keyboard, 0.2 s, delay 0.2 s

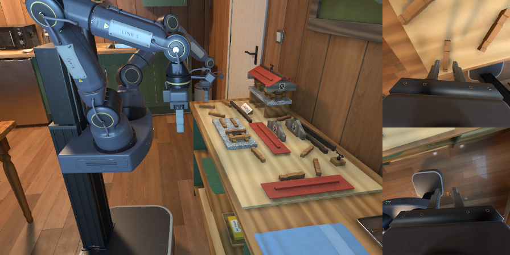R -36 327 678, 0 100 0, 2 0 -100, 29. L 88 538 1481, 0 100 0, -24 0 -97, 32. Base. Camera 610, -1 44 90, 100 1 0

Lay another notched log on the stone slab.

L> f9
